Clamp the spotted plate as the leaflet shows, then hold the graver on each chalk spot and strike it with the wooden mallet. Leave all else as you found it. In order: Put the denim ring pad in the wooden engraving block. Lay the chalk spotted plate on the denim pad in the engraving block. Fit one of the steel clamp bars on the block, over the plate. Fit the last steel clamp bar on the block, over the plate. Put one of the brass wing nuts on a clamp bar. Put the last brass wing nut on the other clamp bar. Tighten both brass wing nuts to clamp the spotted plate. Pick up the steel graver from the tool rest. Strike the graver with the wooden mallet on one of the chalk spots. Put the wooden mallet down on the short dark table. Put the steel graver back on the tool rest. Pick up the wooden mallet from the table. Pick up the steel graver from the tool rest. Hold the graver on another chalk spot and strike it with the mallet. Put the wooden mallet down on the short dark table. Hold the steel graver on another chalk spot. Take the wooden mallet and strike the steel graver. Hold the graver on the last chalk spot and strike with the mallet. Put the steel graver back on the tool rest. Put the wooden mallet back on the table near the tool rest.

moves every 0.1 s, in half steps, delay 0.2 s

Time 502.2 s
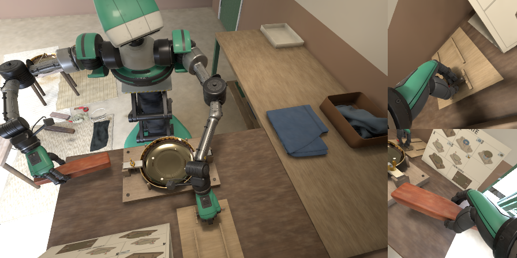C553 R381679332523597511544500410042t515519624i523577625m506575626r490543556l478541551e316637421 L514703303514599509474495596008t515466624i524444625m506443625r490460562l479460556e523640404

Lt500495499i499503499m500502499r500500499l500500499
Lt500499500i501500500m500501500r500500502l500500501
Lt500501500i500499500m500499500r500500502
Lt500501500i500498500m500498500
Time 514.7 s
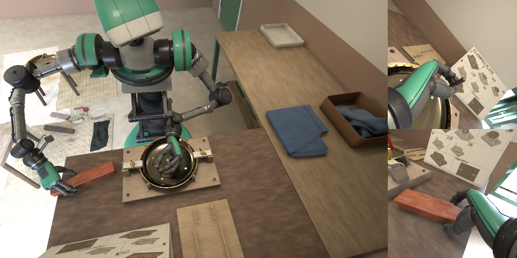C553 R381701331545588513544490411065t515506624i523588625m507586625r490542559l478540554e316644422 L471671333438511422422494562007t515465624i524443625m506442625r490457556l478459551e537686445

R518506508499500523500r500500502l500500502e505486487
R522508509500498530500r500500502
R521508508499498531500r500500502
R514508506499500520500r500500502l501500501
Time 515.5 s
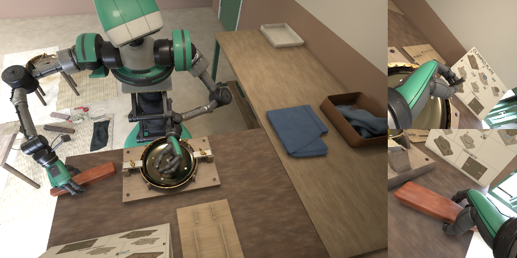C553 R384703332524596513546500411064t515507624i523586625m507586626r490540566l479540559e317642418 L471671333438511422422494562007t515465624i524443625m506442625r490457556l478459551e537686445

R500500503t500505500i500495500m499495500
R500500506499500499500t500505500i500495500
R500500506t500505500i500495500m500495500
R500498503t500505500i500495500m500495500
R501494501i501500500m500495500
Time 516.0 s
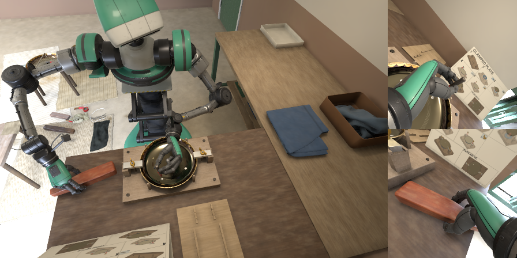C553 R384703333525596512546500411055t515511624i523582625m506582626r490540566l479540559e317642419 L471671333438511422422494562007t515465624i524443625m506442625r490457556l478459551e537686445

R501486501t500504500m500495500
R499474501t500499500i501500500m500499500
R500460500t501511499i499493500m500494499r500500499l500500499
R509428498t502524495i499487498m500488496r500500497l500500497
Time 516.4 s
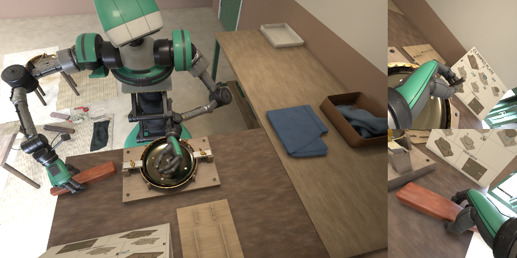C553 R385702333525596512546500411050t515515624i524581625m506578626r490540566l479540559e317642419 L471671333438511422422494562007t515465624i524443625m506442625r490457556l478459551e537686445

R520396495501498499500t503535490i498483497m500483494
R530374491503498497500t503531491i499483497m500483495r500500497
R537376490505498493500t502519493i499487497m500488497r500500497l501501498e517474471
R543380488506498489500t497481508i501506503m500507505r500500503l500499503e521472467
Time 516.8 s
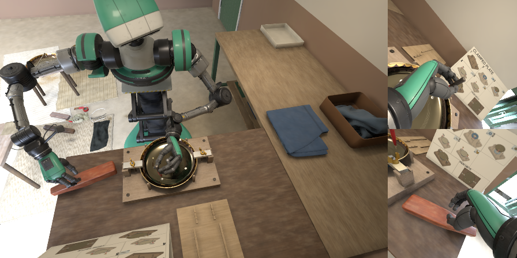C553 R387686332525596513547500412009t517541618i523566623m506564621r490540563l479540557e317639419 L471671333438511422422494562007t515465624i524443625m506442625r490457556l478459551e537686445

R533420491506500492500t497482509i501505503m500505505
Rt497487507i501503503m500502504
R500498500501500499500t499501502i501497501m500497501
Rt500505500i500495500m500495500
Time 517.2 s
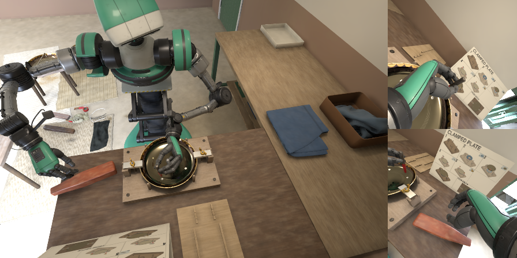C553 R394666331530594516547501412017t515533624i523566625m506564625r490540565l478539559e320635413 L471671333438511422422494562007t515465624i524443625m506442625r490457556l478459551e537686445

Rt500505500i500494500m500495500
Rt500505500i500494500m500495500 Lt501486495m500507497
Rt500504500i500494500m500495500
Rt500504500i500494500m500495500
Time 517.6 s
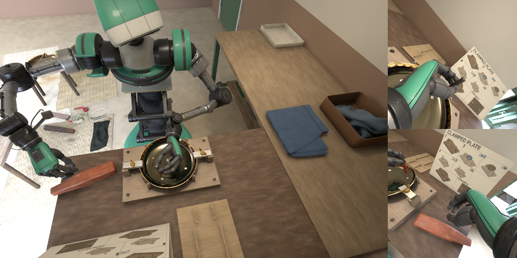C553 R394666331530594517547500412006t515538624i524560626m506558625r490540566l478539559e320635413 L471671333438511422422494562007t515465624i524443625m506442625r490457556l478459551e537686445

R497506503t500494500i500503500m500504500
R490526504499500501500t500487500i500510500m500511500
R481546506498502504500t500482500i500517500m500517500
R477558508497502506500t500481500i500518500m500518500
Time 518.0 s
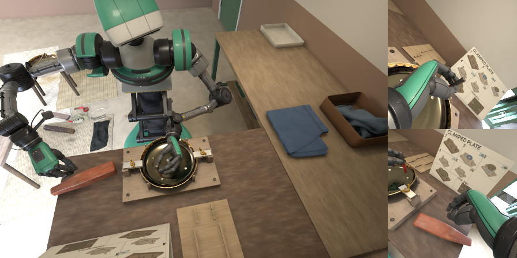C553 R394667331530594517547500412003t515538625i524557626m506556625r490540566l478539559e320635413 L471671333438511422422494562007t515465624i524443625m506442625r490457556l478459551e537686445

R477558508497502506500t500481500i500518500m500518500
R477558508497502506500t500484500i500515500m500515500
R477558508m500510500
R478558509498502504500
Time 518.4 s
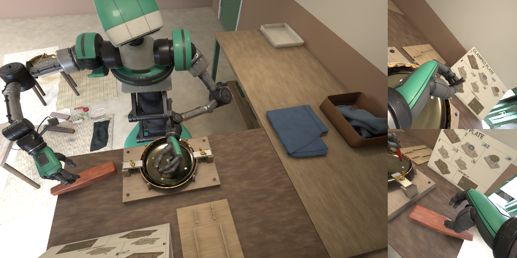C553 R388680332527595514546500411053t515513625i524581626m506581625r490540566l478539559e318638417 L471671333438511422422494562007t515465624i524443625m506442625r490457556l478459551e537686445

R481550506497502506500t500501500i500499500m500499500
R489528502497500503500t500496500i500504500m500504500
R496510501t500495500m500505500
Rm500505500
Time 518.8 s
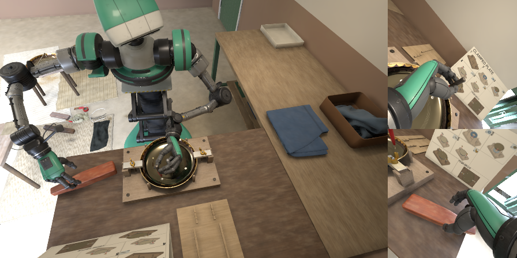C553 R385690333524596513545500411060t515509625i524585626m506585625r490540566l478539559e316639420 L471671333438511422422494562007t515465624i524443625m506442625r490457556l478459551e537686445

hold
hold
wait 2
R499520501
R500542503
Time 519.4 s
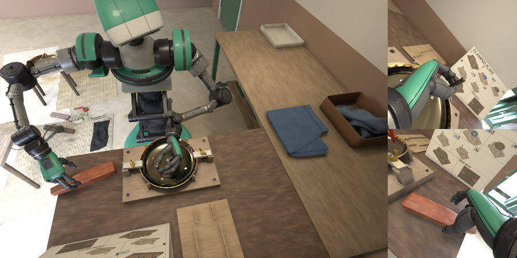C553 R385690333525596512545500411070t515504625i524589626m506590625r490540566l478539559e316639420 L471671333438511422422494562007t515465624i524443625m506442625r490457556l478459551e537686445

R500554503
R499548501
R499540501
R501532501
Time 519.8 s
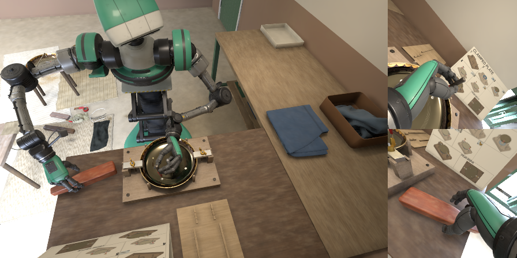C553 R384698333524596513545500411070t515504625i524589626m506590625r490540566l478539559e316641420 L471671333438511422422494562007t515465624i524443625m506442625r490457556l478459551e537686445

R501518501
R500506500
hold
Rt500502500m500497500
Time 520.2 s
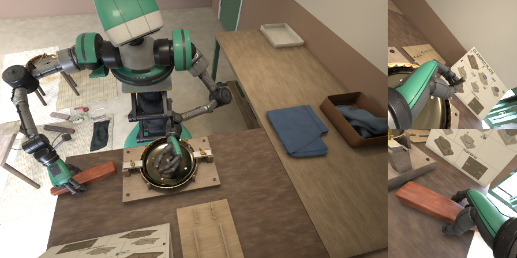C553 R385704334525596512545500411070t515504625i524589626m506590625r490540566l478539559e317643419 L471671333438511422422494562007t515465624i524443625m506442625r490457556l478459551e537686445

Rt500504500i500498500m500495500
hold
Rt500504500m500495500
Rt500504500i500498500m500495500
Rm500495500
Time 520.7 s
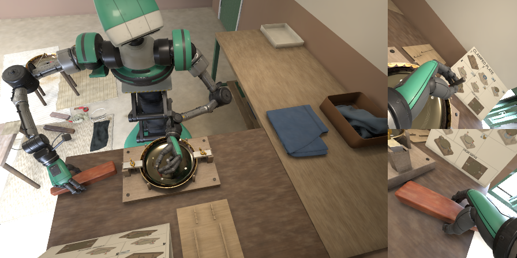C553 R385704333524596512545500411064t515507625i524587626m506585625r490540566l478539559e317643419 L471671333438511422422494562007t515465624i524443625m506442625r490457556l478459551e537686445

Rt500504500i500498500m500495500
Rt500504500i500498500m500495500
Rt500504500i500497500m500495500
Rt500504500m500500499
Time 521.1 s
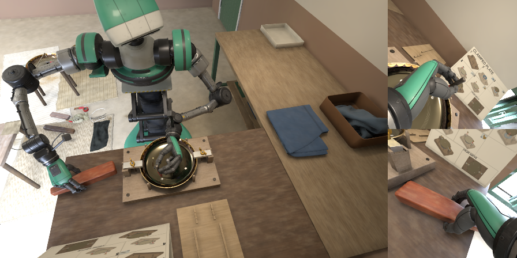C553 R384704333524596512545500411056t515512625i524585626m506579626r490540566l478539559e317643419 L471671333438511422422494562007t515465624i524443625m506442625r490457556l478459551e537686445

Rt500504500i500497500
Rt500499500i500497500m500501500
Ri500496499
Ri500495499
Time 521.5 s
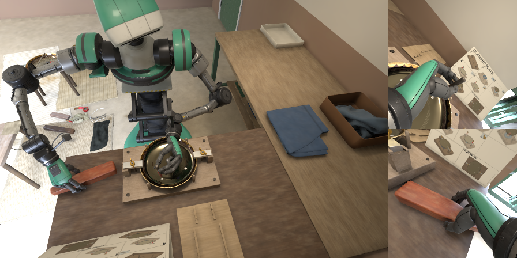C553 R384704333525596512545500411051t515515625i524582626m506579625r490540566l478539559e317643419 L471671333438511422422494562007t515465624i524443625m506442625r490457556l478459551e537686445

Ri500495500
Rt500507499i500497500m500497499
Rt501521497i499491499m500490498r500500498l501501498
Rt502533492i498486497m500485496r500500497
Rt503534491i498483497m500485496l501501497
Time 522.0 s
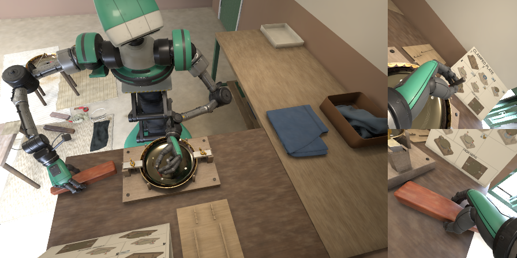C553 R384704333525596512545500411050t515513625i524578626m506578625r490540566l478539559e317643419 L471671333438511422422494562007t515465624i524443625m506442625r490457556l478459551e537686445

Rt503535490i498481496m499483495r500500497
R500498500i499481496r500500497l500500498
R500488500r500500497l500500498
R500476500r500500497l500500498e497486503
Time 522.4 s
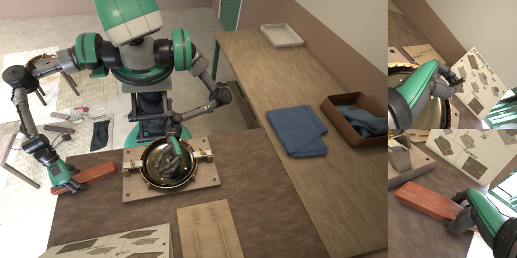C553 R384704334525596512545500411045t515517624i523577625m506576625r490540563l479540556e317643419 L471671333438511422422494562007t515465624i524443625m506442625r490457556l478459551e537686445

R500454500
R501436501m500484495r500501497l500501498
R501422501
R500424500
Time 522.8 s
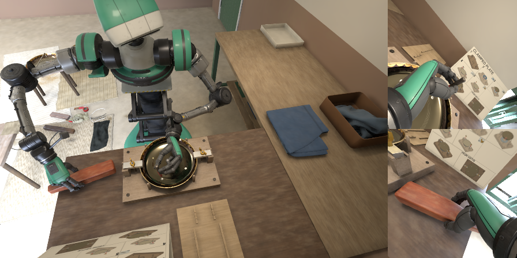C553 R384696334524596512545500411045t515516625i524577625m506575625r490540560l479540554e316640420 L471671333438511422422494562007t515465624i524443625m506442625r490457556l478459551e537686445

R500448500t503536489r500501498l500501498
hold
hold
R500498500r499501499
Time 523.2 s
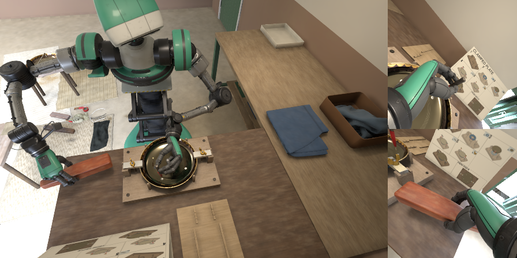C553 R384686334524596512545500411045t515516625i524577625m506575625r490542557l478541552e316638420 L471671333438511422422494562007t515465624i524443625m506442625r490457556l478459551e537686445

R506490497
R534458490502500496500
R564422481503500494500 Li498509497
R582402476506500492500
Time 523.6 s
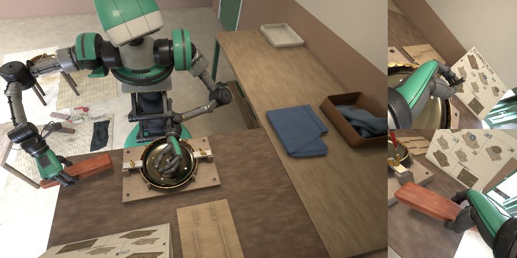C553 R385685333524596513545500411045t515516625i524577625m506575625r490542557l478542551e316638420 L471671333438511422422494562007t515465624i524443625m506442625r490457556l478459551e537686445

R582400476508498488500e542476442
R580398475508498485500
R579396476509498483500
R580398478509498483500
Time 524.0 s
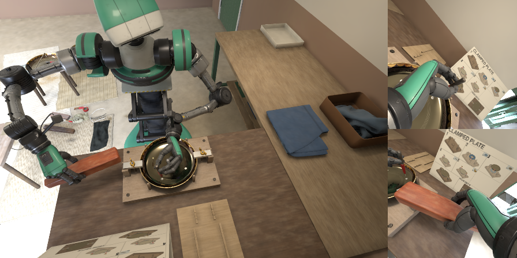C553 R401667328531594517546501411045t515516625i524577625m506575625r490543557l478542551e323636410 L471671333438511422422494562007t514465624i524444625m506442625r490457556l478459551e537686445

R579398476511496482500
R579400476511496482500
R580402475511498479500e573464452
R583404475511498479500e578460458
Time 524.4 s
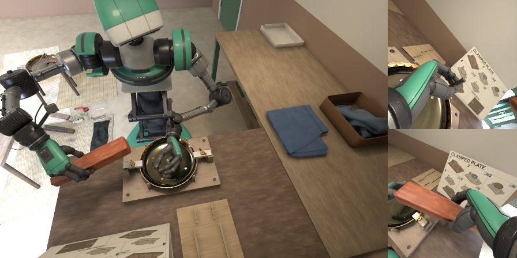C553 R418646324541588524548502413045t515516625i524577625m506575625r490543557l478542551e334630398 L471671333438511422422494562007t514465624i524444625m506442625r490457556l478459551e537686445

R585408474511498479500
R594416473508498482500
R594434475508498485500
R564462484
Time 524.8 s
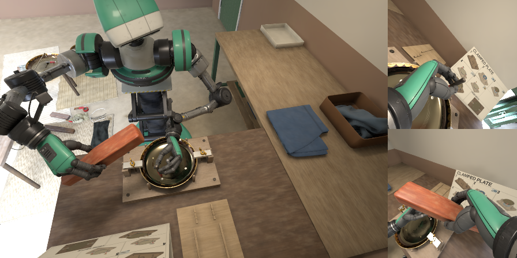C553 R435627319552579532551502414045t515516625i524577625m506575625r490543557l478542551e351623389 L471671333438511422422494562007t514465624i524444625m506442625r490457556l478459551e537686445

R524484494
hold
hold
hold
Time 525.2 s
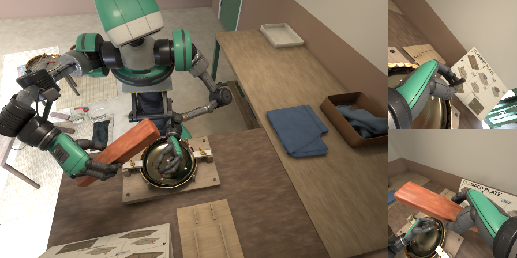C553 R447620316555576535552502414045t514516625i524577625m506575625r490543557l478542551e366619385 L471671333438511422422494562007t514465624i524444625m506442625r490457556l478459551e537686445

R501472501511502485500 L500508503498500504500
R504444502518502470500 L500518503500498508500e482520516
R506428503523502463500 L500520503e479524519
R504432504521502464500 L499514501e482520516
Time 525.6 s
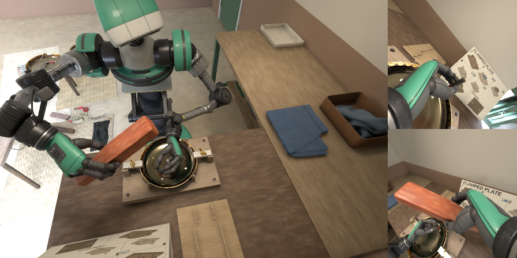C553 R447617316560571537551502414045t514516624i524577625m506575625r490543556l478542551e366619385 L471672333438509422422493562007t514465624i524444625m506442625r490457556l478459551e537686445

R503456503515502475500 L500508503
hold
hold
Rt505535490r500501499 L500502500
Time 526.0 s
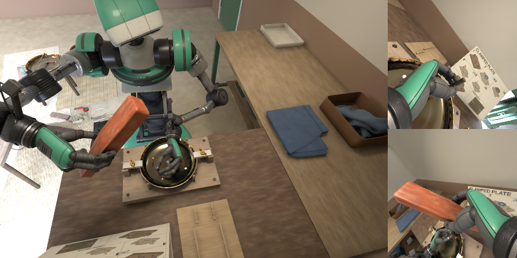C553 R448605317573552544550502414045t514516624i524577625m506575625r490543556l478542551e368619385 L471674334438508422421492561007t515465624i524444625m506442625r490457556l478459551e533690448

R500516503497500506500
R501610504480500535500e462526503
R501716507461498566500e439548507
R508790514450498584500e443554506
R523802525444496590500e479540501
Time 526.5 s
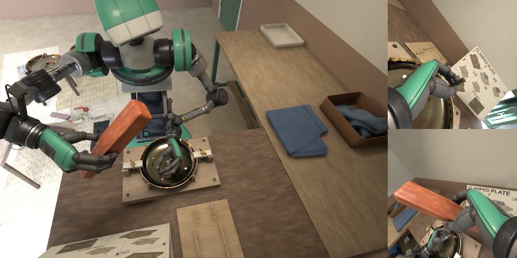C553 R448613317568561541550502413045t515516625i524577625m506575625r490543556l478542551e365621385 L471674334438508422421492561007t515466624i524444625m506442625r490457556l478459551e533690448

R520696525462496559500e496522498
R497460500505498490500e497494500
R477306478529502452500e500470503
R478322485520502465500e511460500
